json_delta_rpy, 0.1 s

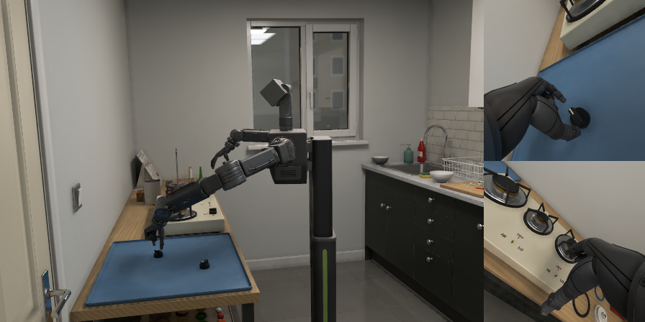R 422 -398 257, -1 0 -100, 97 25 -1, 81, tips 13 -11 103, 18 89 104, 3 90 105, -10 91 102, -23 86 87. L 582 349 53, 0 0 -100, -71 71 0, 32, tips 13 -9 105, 13 -70 106, 5 -36 62, -9 -34 56, -18 -33 50. Base. Camera 61 1915 609, 10 -99 -14, -99 -10 -3

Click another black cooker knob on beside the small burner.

{"left": {"position": {"x": 0.0, "y": -0.8, "z": -6.8}, "grip": 0.39}}
